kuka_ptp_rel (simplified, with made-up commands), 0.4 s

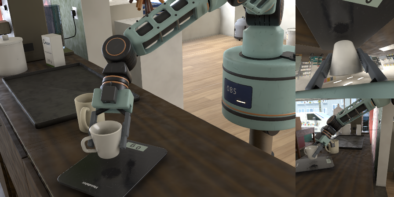R joints -32 67 -43 66 98 49 88, 825 257 69, 48 51 -71, -74 67 -1, 63. Torso joints 490. Camera 1074 880 437, -47 -80 -37, -85 52 -6

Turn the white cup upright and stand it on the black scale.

PTP_REL {A1 0.30, A2 0.26, A3 0.05, A4 -0.60, A5 -0.21, A6 -0.05, A7 0.42}
GRIP(53.3)
